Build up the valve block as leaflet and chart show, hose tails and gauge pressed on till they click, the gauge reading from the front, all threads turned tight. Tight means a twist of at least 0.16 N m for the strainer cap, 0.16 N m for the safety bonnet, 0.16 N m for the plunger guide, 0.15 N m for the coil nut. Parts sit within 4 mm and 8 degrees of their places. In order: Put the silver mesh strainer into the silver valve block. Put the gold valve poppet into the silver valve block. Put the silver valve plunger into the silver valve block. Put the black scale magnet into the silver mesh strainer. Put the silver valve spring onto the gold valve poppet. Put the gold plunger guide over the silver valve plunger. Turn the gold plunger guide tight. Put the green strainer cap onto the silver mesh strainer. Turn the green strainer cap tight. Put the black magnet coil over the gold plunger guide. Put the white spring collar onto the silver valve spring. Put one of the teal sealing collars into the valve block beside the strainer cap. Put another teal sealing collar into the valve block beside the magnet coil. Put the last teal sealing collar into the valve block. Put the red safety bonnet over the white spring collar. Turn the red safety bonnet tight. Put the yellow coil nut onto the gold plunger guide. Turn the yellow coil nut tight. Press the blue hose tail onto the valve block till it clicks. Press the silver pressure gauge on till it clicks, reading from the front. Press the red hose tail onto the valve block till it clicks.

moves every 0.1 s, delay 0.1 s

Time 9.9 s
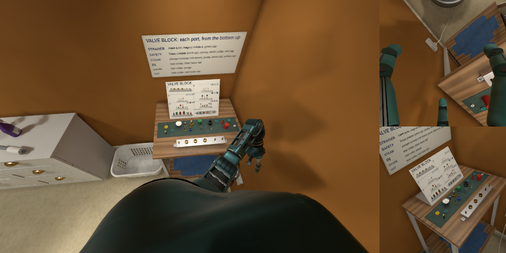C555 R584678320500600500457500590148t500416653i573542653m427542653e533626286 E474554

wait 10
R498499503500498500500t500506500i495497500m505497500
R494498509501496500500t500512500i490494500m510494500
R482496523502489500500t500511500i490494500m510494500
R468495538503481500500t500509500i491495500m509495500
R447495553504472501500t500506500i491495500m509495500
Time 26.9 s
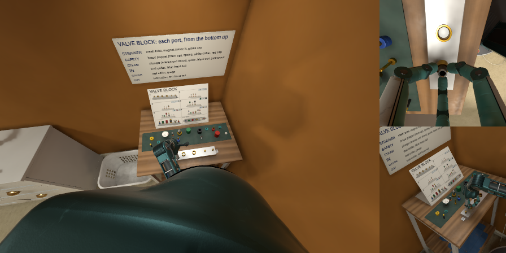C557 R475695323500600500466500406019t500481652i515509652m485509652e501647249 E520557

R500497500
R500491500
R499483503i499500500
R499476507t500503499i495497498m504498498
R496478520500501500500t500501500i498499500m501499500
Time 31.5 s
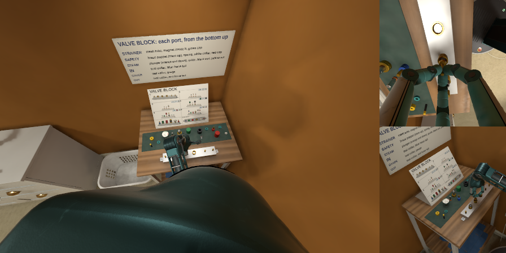C557 R491686325500600500449500414002t500490652i508505653m493504653e502647250 E520557

R500505499
R500506499
R500506500
R500505500
R500505500
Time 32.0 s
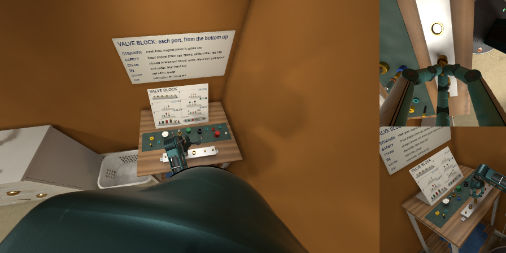C557 R491688325500600500449500414002t500490652i508505653m493504653e502647249 E520557

R500505500t500504498i496496497m504497497
R500506500
R500506500i496496497m504497497
R500505500
R500505500
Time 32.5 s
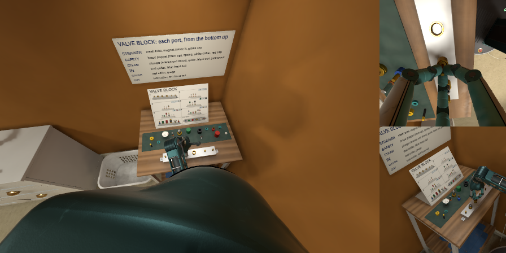C557 R491691325500600500450500414002t500490652i508505652m492504652e503647249 E520557

R500505500
hold
hold
Ri496497498m504497498
Rt500501499i498498499m502498499
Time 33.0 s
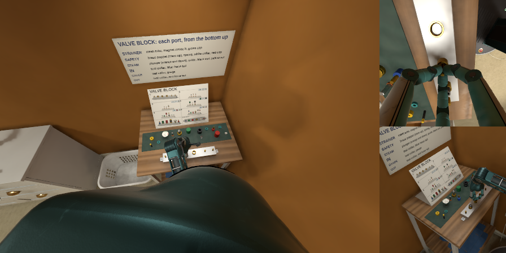C557 R491693325500600500449500414002t500490652i508505652m492504652e503647249 E520557

Rt500499500i501500500m499500500
hold
Rt500498500i501501500m498501500
Rt500498500i502501500m498501500
Rt500497500i503502500m497502500
Ri503502500m497502500
Rt500498500
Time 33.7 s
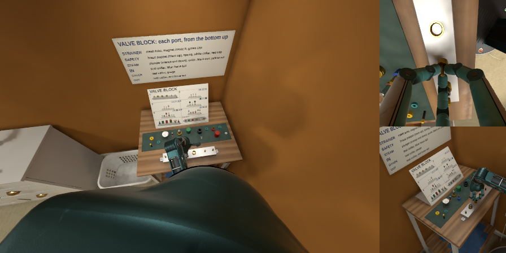C557 R491693325500600500449500414008t500487652i511506652m490506652e503647249 E520557

Ri502501500m498501500
hold
R500496500
R500491500t500499500i501501500m499501500
R499483501500501500500t500495500i504502500m496502500
R498475503500502500500
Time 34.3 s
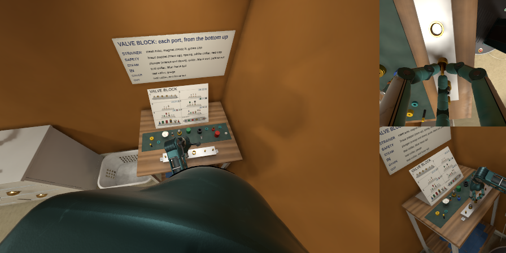C557 R491692325500600500449500414014t500485652i513508652m487508652e503647249 E520557

R494477512500505500500
R488487524500510500500
R480496537499516500500
R474499549500521500500
R471501554500524500500
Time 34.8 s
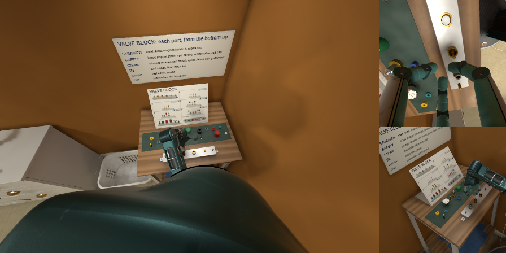C557 R486683334500600500438500422022t500480652i517510652m483510652e497645262 E520557

R471504554500524500500
R474509548500521500500
R479516538501517500500
R484521530501514500500
R489519521500509500500
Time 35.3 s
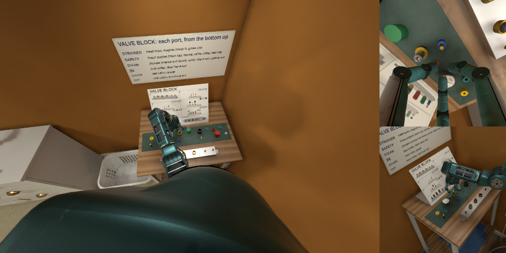C557 R473687359500600499413500451023t500480652i517510652m483510652e484630290 E520557

R494514512500505500500
R497509504501503500500
hold
R500500500
hold
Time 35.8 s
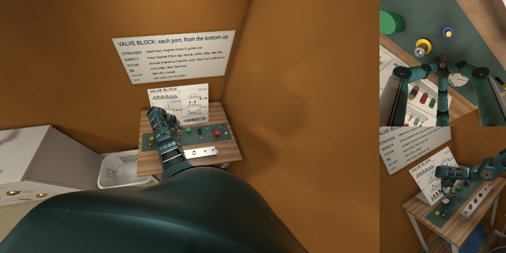C557 R469693366500600500408500460023t500480652i517510652m483510652e479621300 E520557

hold
R501502500
R501505499
R501511499
R500517499i499499500m501500500
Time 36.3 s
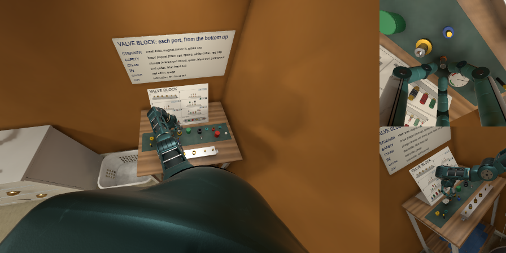C557 R470694366500600500408500460023t500480652i517510652m483510652e479622300 E520557

R500515500t500504500i496498500m504498500
R500510500
R500505501500499500500i496498500m504498500
R500502500500498500500t500504500i496497500m504498500
Ri496498500m504498500
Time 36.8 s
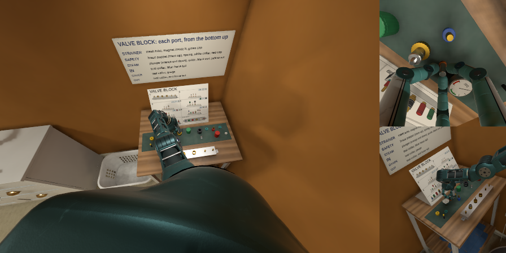C557 R470700366500600500409500459015t500484652i514508652m487508652e478619302 E520557

Rt500504501i495497500m504498500
Rt500502501i499500500m501500500
Rt500502498i495497497m504498497
Rt500505496i491495494m509495494
R500495500t500508495i488493493m512493493
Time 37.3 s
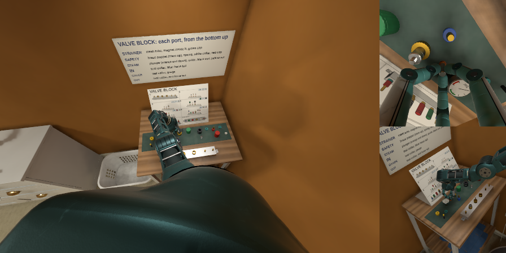C557 R470700366500600500409500458009t500487653i511506653m489506653e478619302 E520557

R500488500i490494494m510494494
R502475498500499500500
R506463495500498500500
R516465485500496500500
R527476474499493500500
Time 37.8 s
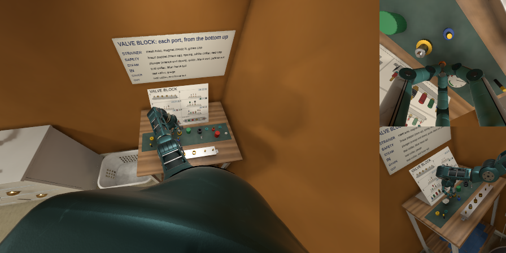C557 R470691365500600501410500457007t500487652i510506652m490506652e481624297 E520557

R539489462499489500500
R547495455499486500500
R552500450499485500500
R552500450500485500500
R548501454500486499500
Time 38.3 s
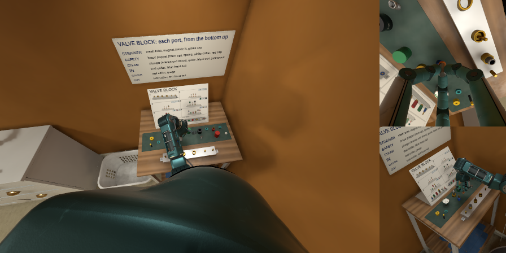C557 R487684348500600500418500442007t500487651i510506652m490506652e495641274 E520557

R541502459500488499500
R529506472499492499500
R516509484499495500500
R506508494
R502504499
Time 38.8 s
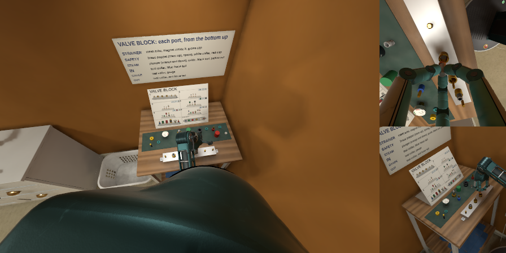C557 R507686329500600500431500427007t500487651i510506652m490506652e503647253 E520557

hold
hold
hold
R500502500500500499500
R500504500499500497500
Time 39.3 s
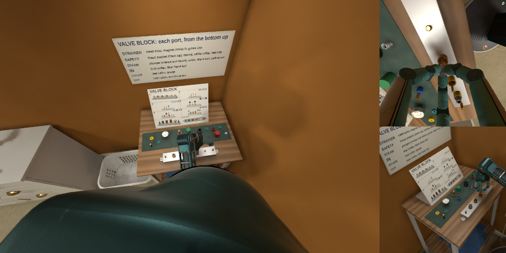C557 R508687328500600500432500426007t500487651i510506652m490506652e504647251 E520557

R500505499499500497500
R500505500i490494494m509494495
R500506500
R500506500
R500505499
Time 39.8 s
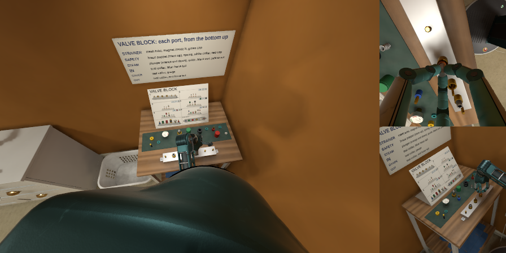C557 R508690328503600499432501426007t500487651i510506652m490506652e503647251 E520557

R500505499
R500505500
R500505500
R500505500
R500505500m509494495
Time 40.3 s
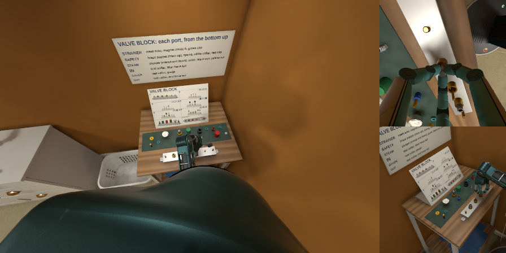C557 R508692327503600499432501426007t500487651i510506652m490506652e503647251 E520557

R500505500i491494494m509493495
Ri491494494m509493495
Ri491494494m508493495
R500500500m508494495
Ri491494495m508493495
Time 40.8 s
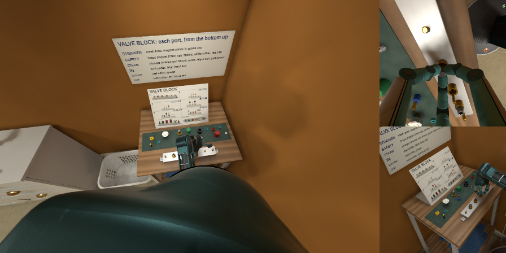C557 R508694328503600499432501426007t500487651i510506652m490506652e503647251 E520557

Ri491494495m508493495
Ri491494495m508493495
Ri491494494m508493495
Ri491493494m508493495
Rt500504499i495497498m504497498
Rt500501500i500500501m501500500
Rt500499500i501500500m499500500
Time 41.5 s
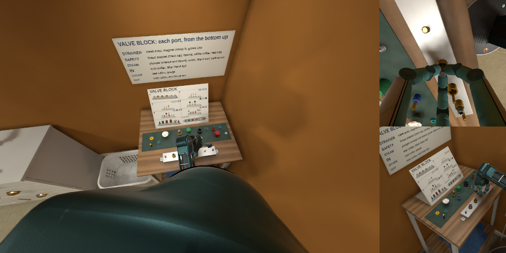C557 R508694327503600499432501426007t500487652i510506652m490506652e503647251 E520557

Rt500498500i501501500m499501500
Rt500498499i502501499m498501499
Rt500497499i502501499m498501499
Ri502501500m498501500
Rt500498501i503502501m497502501
R500497500
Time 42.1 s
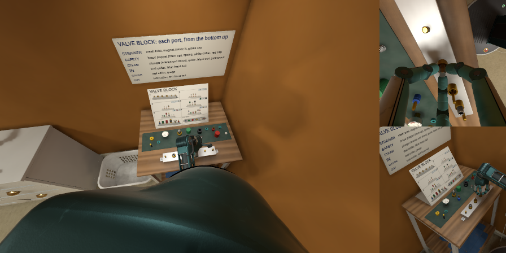C557 R508694327503600499432501426015t500483651i513508652m487508651e503647250 E520557

R500491500t500499501
R499482501
R496473501500499500500i501501500m499501500
R486474503500497500500
R472484505499493500500
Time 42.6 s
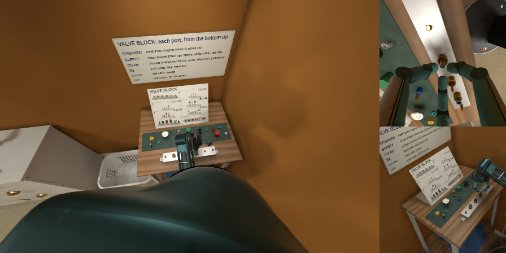C557 R508687328503600499433501426019t500482652i515509653m485509652e503647252 E520557

R458493509499490500500
R445498512500487501500
R437500513500485501500
R434501513500484501500
R434500513500484502500
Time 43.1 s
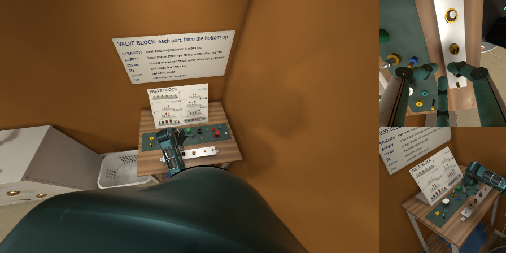C557 R482683333503600499450501413020t500482652i516509653m484509652e498646260 E520557

R434500514500484502500
R434501514500484502500
R434504514500484502500
R440511512500486502500
R448521511500488502500
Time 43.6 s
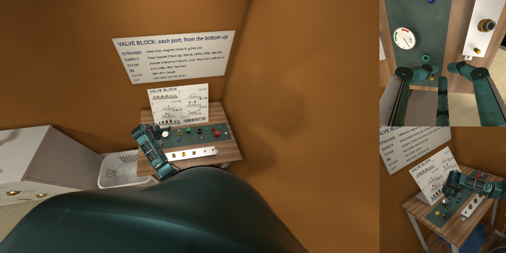C557 R448684341502600500477500403020t500482652i516509653m484509652e484640271 E520557

R462524508500491502500
R479519504501494501500
R491511502
hold
R500500500500500501500
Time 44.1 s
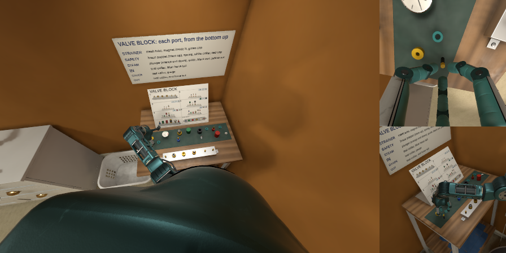C557 R433693343501600500488500401020t500482652i516509653m484509652e475635276 E520557

R501500500
hold
R501502500
R500504500
R500508500
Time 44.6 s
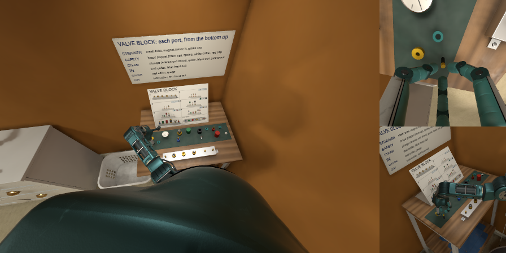C557 R434693343500600500488500401020t500482652i516509653m484509652e475635276 E520557

R500513500
R500514499t500505500i495497500m504498500
R500510500
R500505500t500505500i495497500m504498500
R500502500t500505500i495497500m504498500
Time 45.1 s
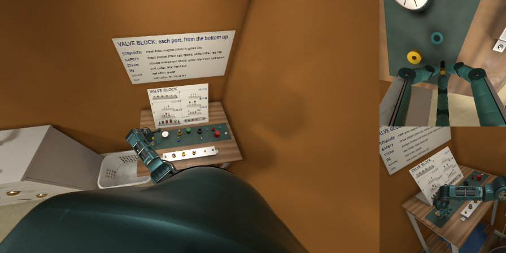C557 R433699343500600500488500401012t500486652i512507653m487508652e475635277 E520557

Rt500505500i495497500m504498500
Rt500505500i495497500m504498500
Rt500502498i496498497m503498498
Rt500504497i493496495m506497496
hold
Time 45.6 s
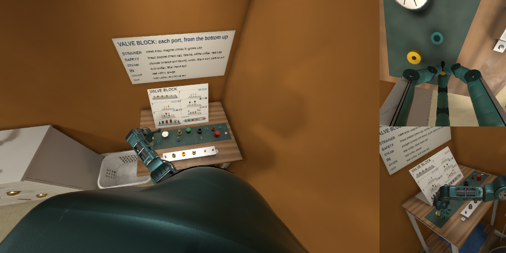C557 R433699343500600500488500401006t500489653i509505654m489506653e475635277 E520557

R500497500i494497497
R501492500
R505480498500501500500
R512465495500502500500
R522458489500503500500
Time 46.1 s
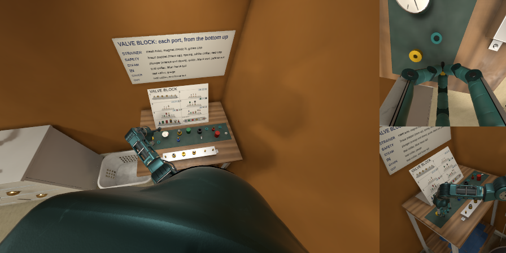C557 R435694343500600500487500401006t500489652i509505653m489506652e476636276 E520557

R533462484500505500500
R543473479499507500500
R548486477499507499500
R550496476499507499500
R550500476499508499500
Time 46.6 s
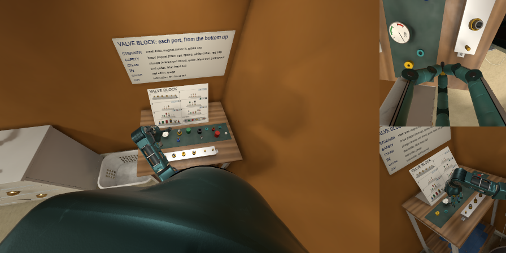C557 R454679333500600500478500403006t500489652i509505653m489506652e486642267 E520557

R547501478499508499500
R540502481500506499500
R529505486500504500500
R517509491500503500500
R507509496
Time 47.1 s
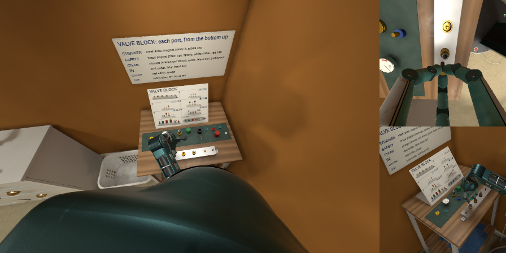C557 R474681324499600500467500406006t500489652i509505653m489506652e498647254 E520557

R502505499
hold
hold
hold
R501501500
R502503499
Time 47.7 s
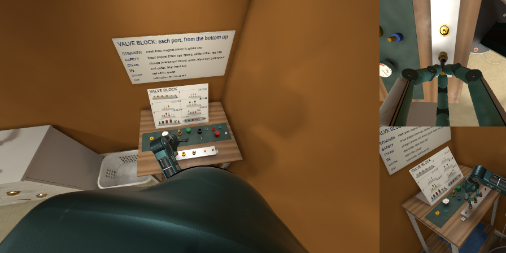C557 R475683323500600500466500406006t500489652i509505653m489506652e500647252 E520557

R502505499
R501506500
R500506500
R500506500
R500506500
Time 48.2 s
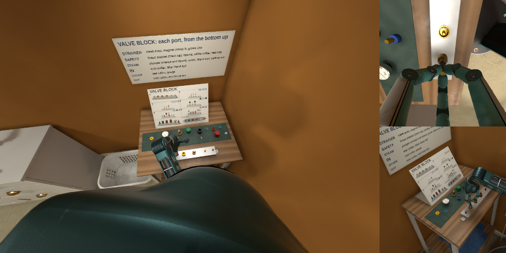C557 R475685323500600500466500406006t500489652i509505653m489506652e500647251 E520557

R501506500
R501506499
R500505500
R499505500
R500505500
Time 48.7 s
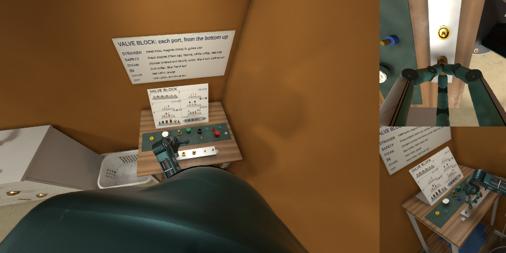C557 R475688323500600500466500406006t500489652i509505653m489506652e501647250 E520557

R500506500
R500506500
R500506500
R500506500
R500505500
